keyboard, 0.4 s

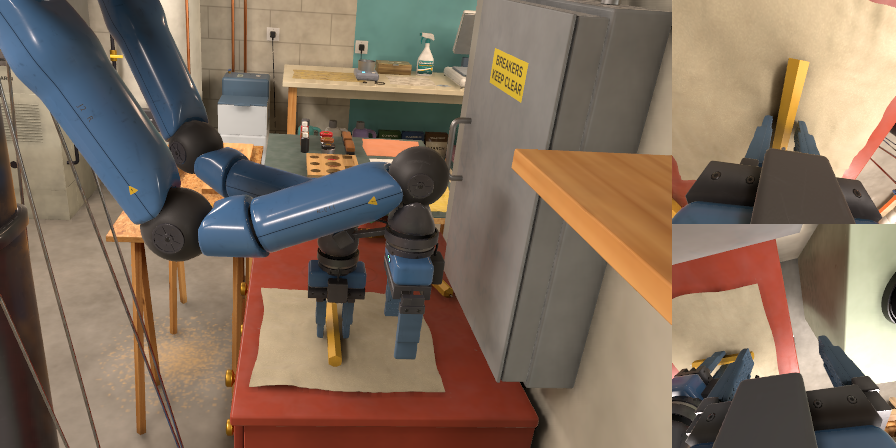R 118 465 718, 0 100 0, 5 0 -100, 94. L 32 591 901, 0 100 0, -100 0 -5, 34. Base. Camera 1530, 2 40 92, 100 -6 0

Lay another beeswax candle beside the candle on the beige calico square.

L> d1 r16 w1
